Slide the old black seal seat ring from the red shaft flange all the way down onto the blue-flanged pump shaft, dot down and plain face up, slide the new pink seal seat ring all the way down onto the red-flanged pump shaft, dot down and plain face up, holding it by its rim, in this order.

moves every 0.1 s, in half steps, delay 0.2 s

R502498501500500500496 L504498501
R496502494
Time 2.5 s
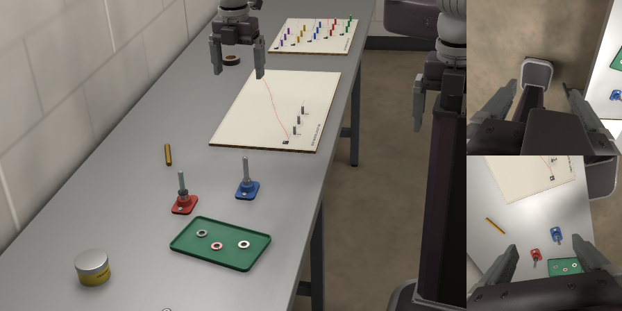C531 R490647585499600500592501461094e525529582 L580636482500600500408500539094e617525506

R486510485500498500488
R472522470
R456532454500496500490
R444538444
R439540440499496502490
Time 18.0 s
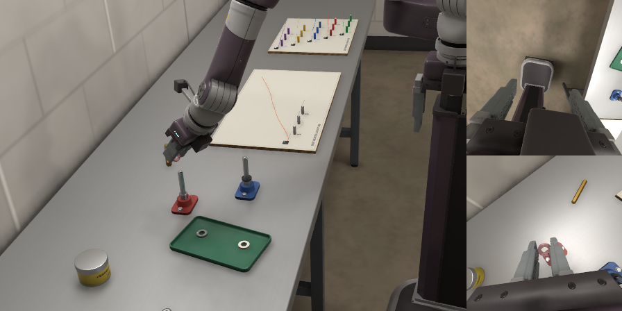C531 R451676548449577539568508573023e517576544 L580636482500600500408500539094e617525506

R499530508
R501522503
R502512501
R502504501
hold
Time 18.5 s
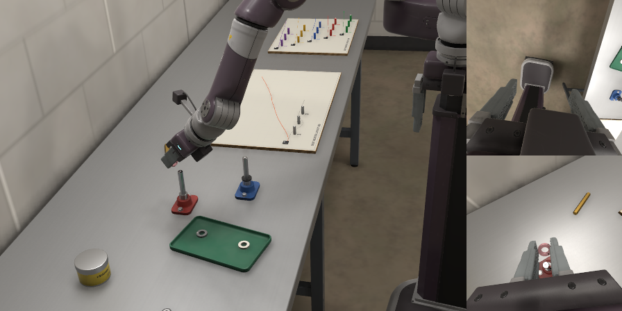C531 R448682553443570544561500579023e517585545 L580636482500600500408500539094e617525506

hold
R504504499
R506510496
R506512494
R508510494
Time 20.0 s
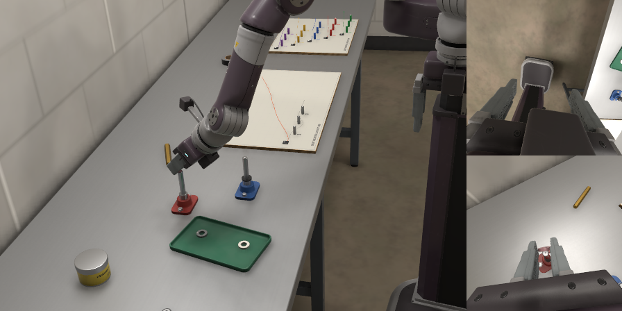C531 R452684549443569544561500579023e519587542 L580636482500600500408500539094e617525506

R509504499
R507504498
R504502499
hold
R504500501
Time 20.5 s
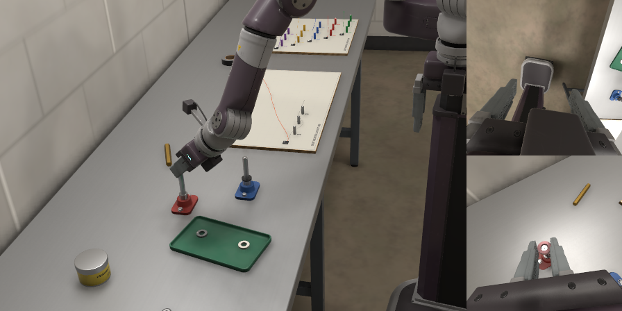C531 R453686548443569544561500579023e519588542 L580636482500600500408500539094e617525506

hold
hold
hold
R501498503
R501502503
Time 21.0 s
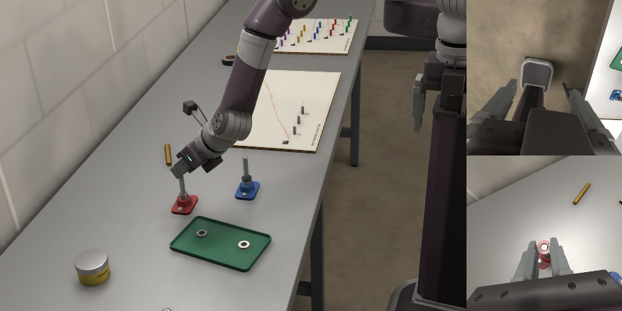C531 R453686548443569544561500579023e520588542 L580636482500600500408500539094e617525506

R501508503
R503518503
R504528501
R504538501
R504544501
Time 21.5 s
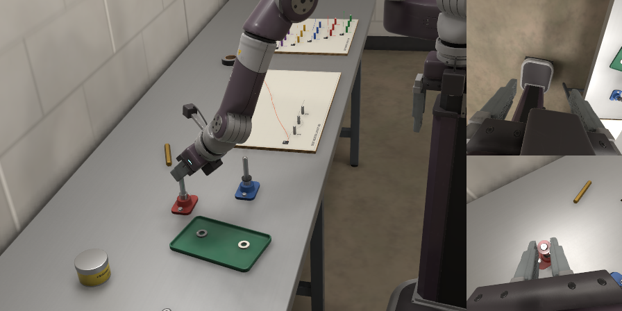C531 R453689548443570544561500579023e519591542 L580636482500600500408500539094e617525506

R503538503
R503528503
R504518501
R504510501
hold
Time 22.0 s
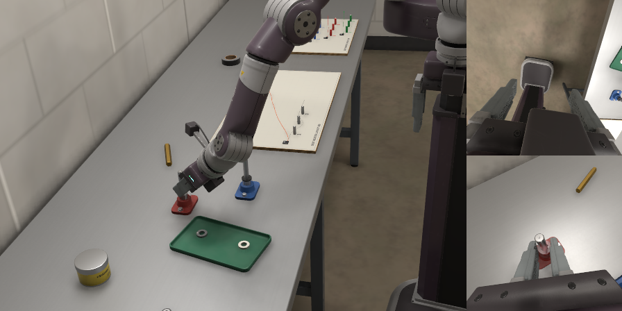C531 R453700548443570544561500579023e521602542 L580636482500600500408500539094e617525506

hold
R503498503500500500521
hold
hold
hold
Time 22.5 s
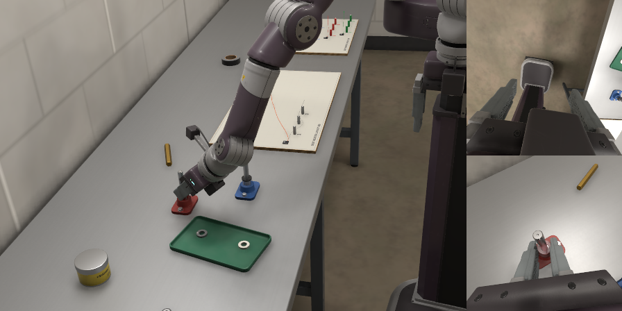C531 R453701548443569544561500579024e521604543 L580636482500600500408500539094e617525506

R502494501
R503482499
R503466499
R502444501
R503426503
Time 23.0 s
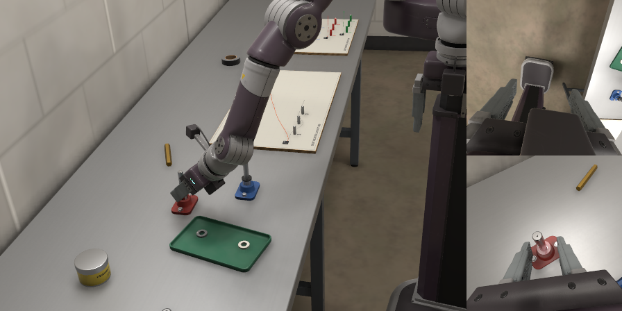C531 R453700549443569544561500579044e521603542 L580636482500600500408500539094e617525506

R503416503
R501416503
R501428503
R501442503
R501458503
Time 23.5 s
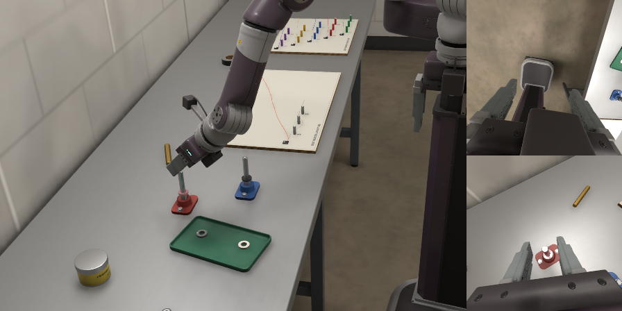C531 R453681548442569543560501580044e520583542 L580636482501600500408500539094e617525506

R501472503
R502484501
hold
hold
hold
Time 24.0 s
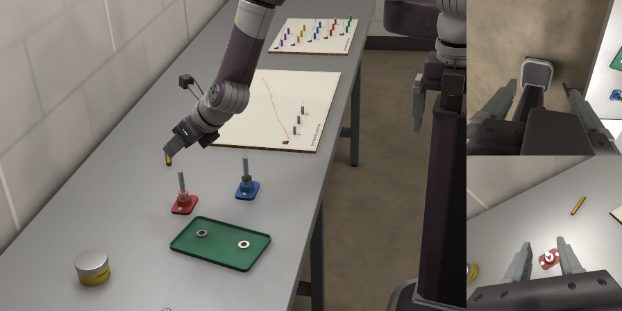C531 R453671549443569544561500579044e520573542 L580636482500600500408500539094e617525506

hold
hold
hold
hold
hold
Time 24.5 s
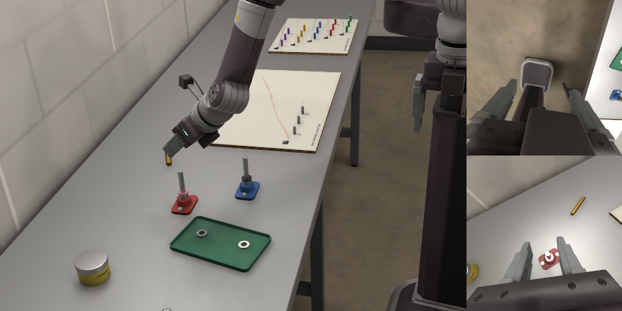C531 R453671548443569544561500579044e520574542 L580636482500600500408500539094e617525506

hold
hold
hold
hold
hold
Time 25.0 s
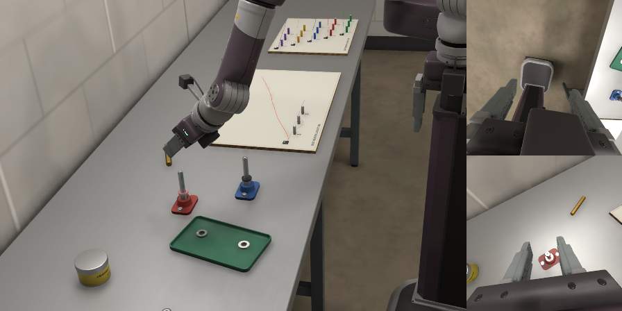C531 R453671548443569544561500579044e520574542 L580636482500600500408500539094e617525506

done
